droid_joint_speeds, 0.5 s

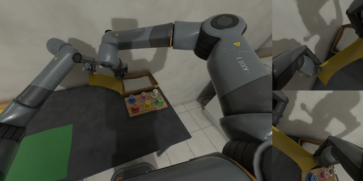R joints 102 41 -91 87 -109 83 -82, 591 -18 164, 0 0 -100, 88 -48 0, 0, tips 16 38 123, 24 50 125, 6 49 124, -14 43 56. L joints 50 42 -31 95 54 -76 15, 679 148 167, 0 0 -100, -88 48 0, 0, tips 17 -37 123, 24 -51 125, 6 -46 124, -14 -43 57. Torso joints 617. Base. Head -12 48. Camera 127 -16 554, 65 -14 -74, -21 -98 0

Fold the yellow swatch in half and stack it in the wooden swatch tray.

[-0.06, 0.36, -0.03, 0.24, -0.06, -0.25, -0.30, 1.00, 0.000, 0.000, 0.000, 0.000, 0.000, 0.000, 0.000, 0.000, 0.000, 0.000, 0.000, 0.000, 0.00, -0.13, -0.13, 0.18, -0.32, -0.13, 0.51, 1.00, 0.000, 0.000, 0.000, 0.000, 0.000, 0.000, 0.000, 0.000, 0.000, 0.000, 0.000, 0.000, 0.000, 0.000, 0.000, 0.000, 0.00, 0.00]
